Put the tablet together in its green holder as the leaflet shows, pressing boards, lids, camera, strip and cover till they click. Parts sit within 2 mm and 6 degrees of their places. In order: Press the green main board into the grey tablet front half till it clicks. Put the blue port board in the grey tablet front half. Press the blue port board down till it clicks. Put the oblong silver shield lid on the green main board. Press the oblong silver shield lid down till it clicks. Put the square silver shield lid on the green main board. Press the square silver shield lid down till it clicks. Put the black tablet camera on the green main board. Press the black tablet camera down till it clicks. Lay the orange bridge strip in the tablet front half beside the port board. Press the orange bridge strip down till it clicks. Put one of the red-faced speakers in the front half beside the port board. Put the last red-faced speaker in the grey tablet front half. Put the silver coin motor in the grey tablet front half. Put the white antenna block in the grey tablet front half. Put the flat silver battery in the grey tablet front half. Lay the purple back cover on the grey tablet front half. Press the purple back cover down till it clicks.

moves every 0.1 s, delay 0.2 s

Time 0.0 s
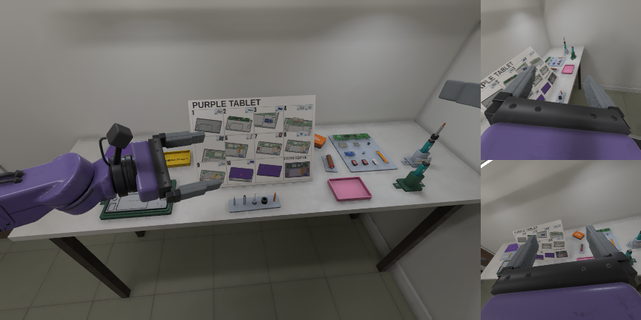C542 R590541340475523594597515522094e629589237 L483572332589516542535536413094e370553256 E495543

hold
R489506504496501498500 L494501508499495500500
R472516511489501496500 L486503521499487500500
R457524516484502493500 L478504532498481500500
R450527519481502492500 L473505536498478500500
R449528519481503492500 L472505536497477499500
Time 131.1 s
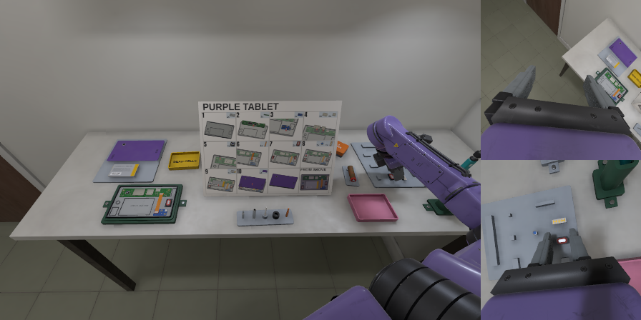C545 R630644377556583501501500400034e614594294 L359565284459577549577500564094e371569188 E474546

hold
R500500500
hold
R500500500500500500488
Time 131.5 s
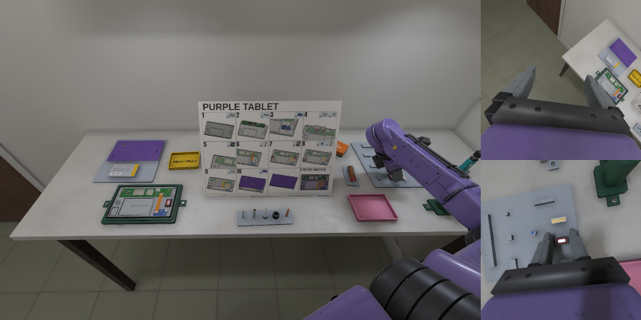C545 R630646377556583501501500400034e614595294 L359565284459577549577500564094e371569188 E474546

R500500500
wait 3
R500500500500500500496
R500496500
R497479499500499500500
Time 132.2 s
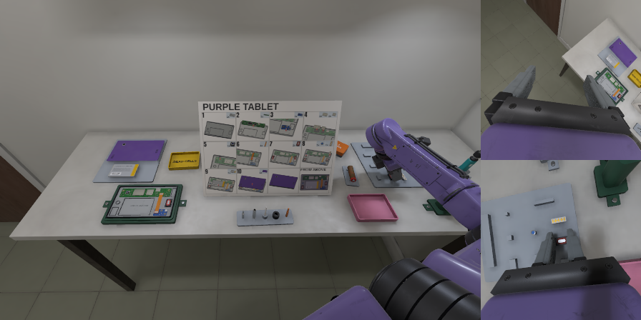C545 R630646377556583501501500400025e614595294 L359565284459577549577500564094e371569188 E474546

R492459498500497500500
R484445495500493500500
R476442493500490500500
R465448491500485499500
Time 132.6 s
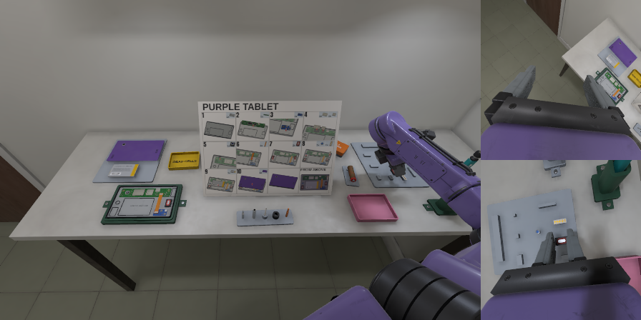C545 R628634377556583503505500400025e615592293 L359565284459577549577500564094e371569188 E474546

R455457490500482499500
R448469488499479500500
R445478487499478500500
R444483487499477500500
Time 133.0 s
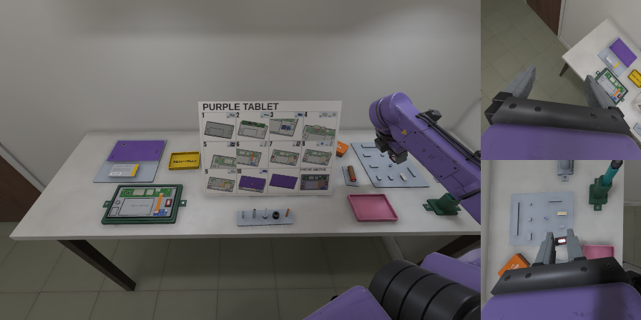C545 R613618373554582515526501403025e617590290 L359565284459577549577500564094e371569188 E474546

R444485487499477500500
R444485487499477501500
R443485487499476501500
R443486487500476501500
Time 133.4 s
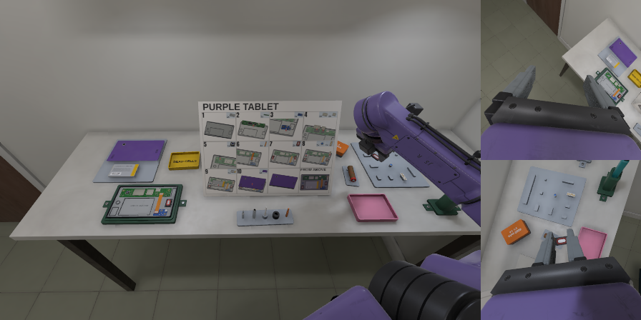C545 R594612369548582529552500414025e617589290 L359565284459577549577500564094e371569188 E474546

R442487487500476500500
R442490488500477500500
R441492489499477500500
R441495490499477501500
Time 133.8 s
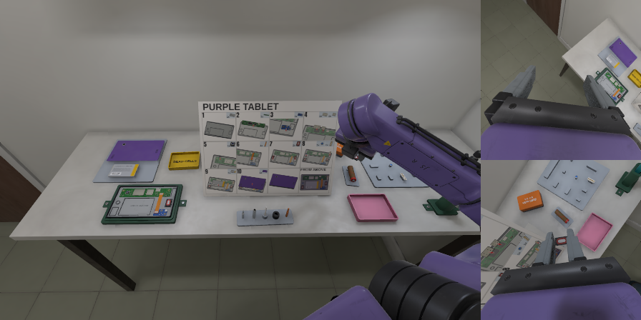C545 R573607364538582542574500433025e617587294 L359565284459577549577500564094e371569188 E474546

R441498490499476501500
R441500490500476501500
R441500489500476501500
R441500489500476501500
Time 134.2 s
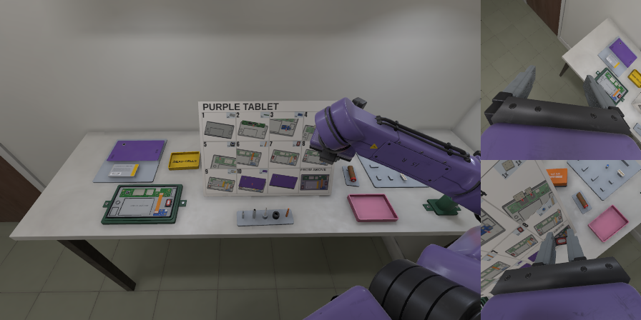C545 R552606361525582551590499456025e614579301 L359565284459577549577500564094e371569188 E474546

R440500489499476501500
R440501490499476501500
R440501490499476501500
R440501490500476501500
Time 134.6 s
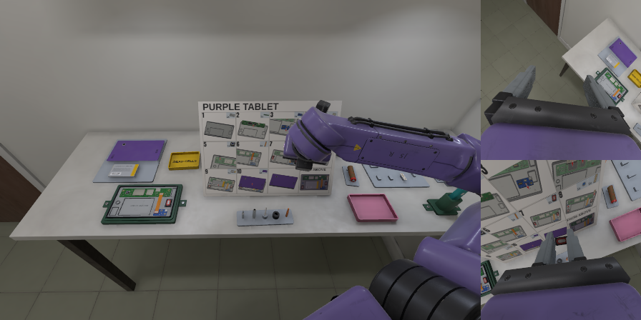C545 R532605357510583555599499484025e608566309 L359565284459577549577500564094e371569188 E474546

R440500490500476501500
R440500491499476501500
R440500492499476501500
R440501492499476501500
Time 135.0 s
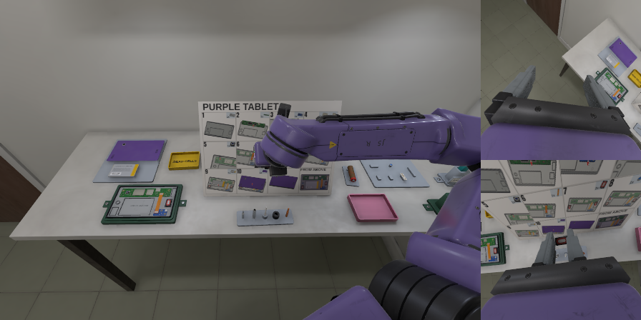C545 R510605354494583556599499512025e597555317 L359565284459577549577500564094e371569188 E474546

R440501492500476501500
R440500492500477501500
R439500492500477501500
R439500492500476501500
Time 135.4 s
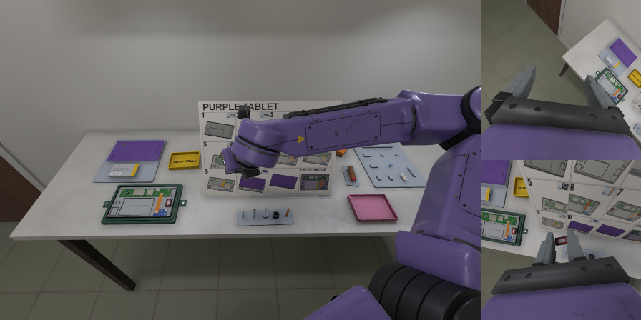C545 R489606351479583552592499540025e584549324 L359565284459577549577500564094e371569188 E474546

R440501492500476501500
R441502493499476501500
R441504493499476501500
R440507494500476501500
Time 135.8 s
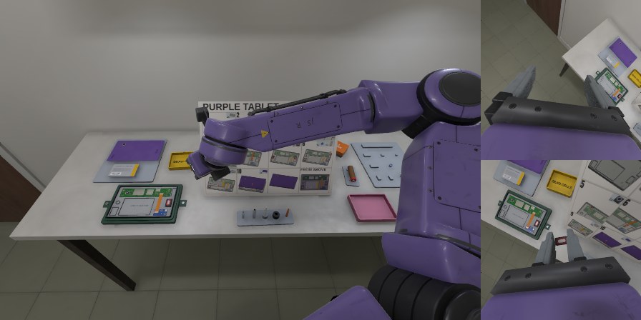C545 R468606349465583543577499564025e570547330 L359565284459577549577500564094e371569188 E474546

R440510494500477501500
R440513495500477501500
R441515495500477501500
R442516496500476501500
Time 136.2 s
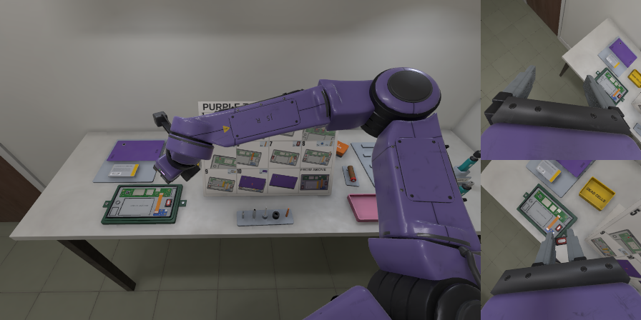C545 R447609346454583531555499583025e555550334 L359565284459577549577500564094e371569188 E474546

R442517496500476501500
R442516496500476501500
R441517496500477501500
R442518496500477502500
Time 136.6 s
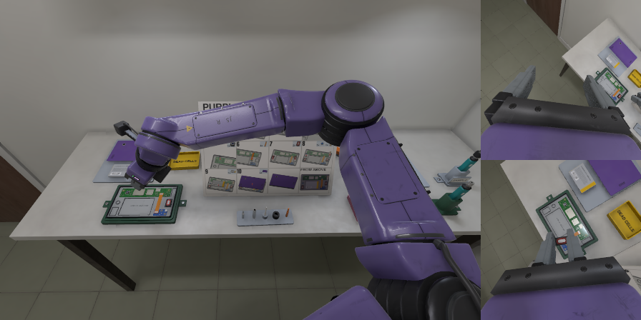C545 R426615345447584516528500596025e538557335 L359565284459577549577500564094e371569188 E474546

R444522496500479501500
R454531498500484501500
R466541499500490501500
R477548500
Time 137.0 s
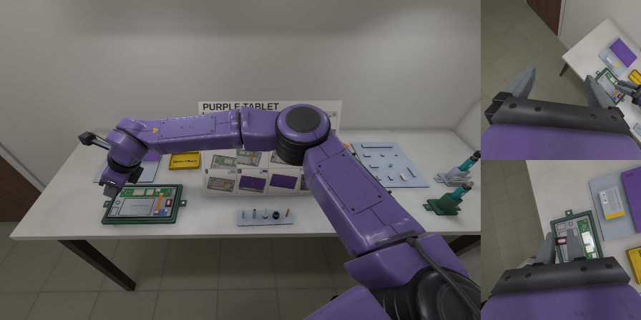C545 R407623343445583501503501600025e520568332 L359565284459577549577500564094e371569188 E474546

R483549501501499501500
R490538501
R495525501
R499511501
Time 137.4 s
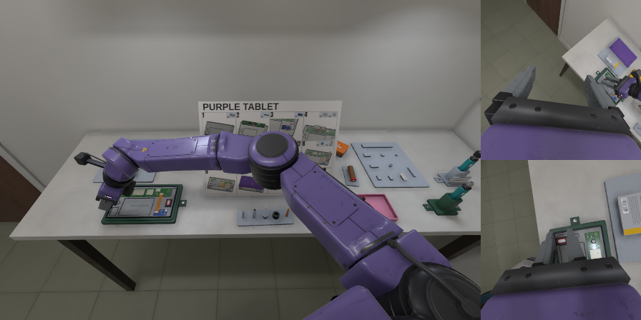C545 R400639343444583499499501600025e511579328 L359565284459577549577500564094e371569188 E474546

hold
hold
hold
hold
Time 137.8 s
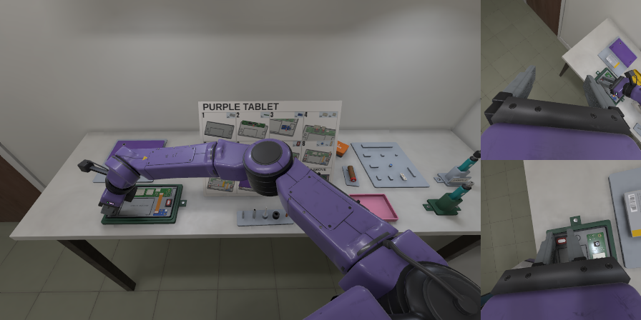C545 R399642343444583500499500600025e511580327 L359565284459577549577500564094e371569188 E474546

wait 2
R500504501495500500500
R499507501491500500500
R499508501491500500500
R499506500
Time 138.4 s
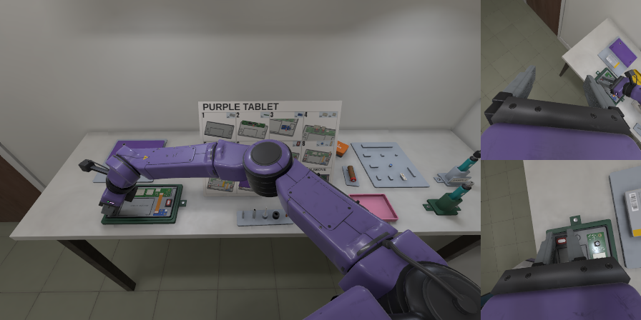C545 R399643343444583496499505600025e510582327 L359565284459577549577500564094e371569188 E474546

hold
R501501500500500500510
R501500500500500500504
hold
